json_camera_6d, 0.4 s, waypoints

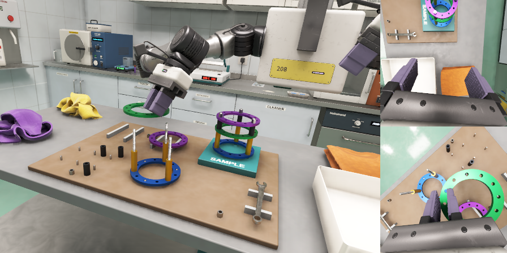R -85 -45 569, -48 87 -6, -64 -31 70, 16. L 350 -134 517, -47 73 50, 50 -24 83, 94. Camera 317, 8 -94 -34
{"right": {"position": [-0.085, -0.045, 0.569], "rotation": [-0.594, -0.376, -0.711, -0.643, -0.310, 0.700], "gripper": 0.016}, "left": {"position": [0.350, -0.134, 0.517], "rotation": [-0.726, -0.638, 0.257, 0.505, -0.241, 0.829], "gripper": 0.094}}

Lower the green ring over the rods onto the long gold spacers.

{"right": {"position": [-0.040, -0.055, 0.498], "rotation": [-0.592, -0.377, -0.712, -0.643, -0.311, 0.700], "gripper": 0.000}, "left": {"position": [0.350, -0.134, 0.517], "rotation": [-0.726, -0.638, 0.257, 0.505, -0.241, 0.829], "gripper": 0.094}}
